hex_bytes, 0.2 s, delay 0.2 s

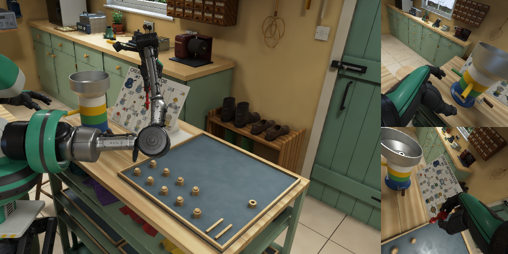R -143 415 1131, 0 100 -1, 1 1 100, 16, tips 15 32 124, 24 64 125, 6 61 125, -10 43 56, -22 41 51. L -607 566 1257, 81 58 11, 14 -1 -99, 86, tips 15 4 124, 24 -97 125, 6 -97 126, -10 -41 66, -22 -39 60. Base. Camera 738, 2 45 89, 100 -5 0

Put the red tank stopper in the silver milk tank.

9BF97B73F7EC7F870AFD780080080080080080080080080080080080080080080080080080080080080019C800800800800800800800800800800800800800800800800800800
